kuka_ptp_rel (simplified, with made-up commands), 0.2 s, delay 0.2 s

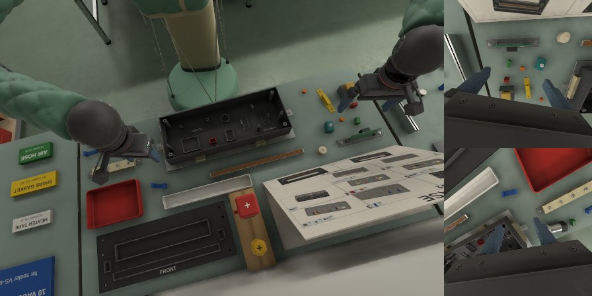R joints 93 29 -91 96 -88 90 -109, 794 -17 120, -1 0 -100, -6 -100 0, 62. L joints 115 80 -118 107 93 -85 23, 666 595 100, 0 0 -100, -3 -100 0, 110. Torso joints 565. Camera 976 240 665, -34 -7 -94, 1 100 -8

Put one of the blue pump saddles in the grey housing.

R: PTP_REL {A1 -1.37, A2 -1.08, A3 -0.54, A4 -2.79, A5 -0.99, A6 -1.22, A7 -1.37}
L: PTP_REL {A1 0.03, A2 0.04, A3 0.01, A4 0.06, A5 -0.02, A6 -0.02, A7 0.03}
